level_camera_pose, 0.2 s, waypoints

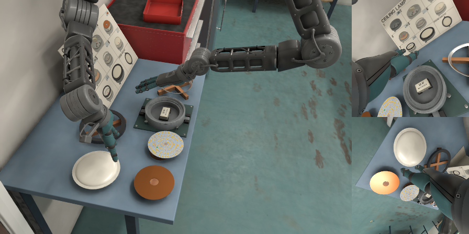R -91 658 572, 86 51 7, -49 77 41, 51, tips 71 85 88, 35 145 93, 6 157 98, -23 147 94. L -3 715 856, -5 100 2, 98 5 -20, 49, tips 69 -87 87, 34 -146 93, 6 -157 97, -23 -148 93. Base. Camera 825, 3 69 72, 100 -5 0
R477664393586551507451577541051t500500500i500500500m500500500r500500500 L499679464495600502598505480049t500500500i500500500m500500500r500500500 B500500500

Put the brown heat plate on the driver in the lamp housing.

R477665393586551507451577541043t497503499i499493509m500495506r501495507 L500679463496600503598505481044i499504505m500506507r500505506
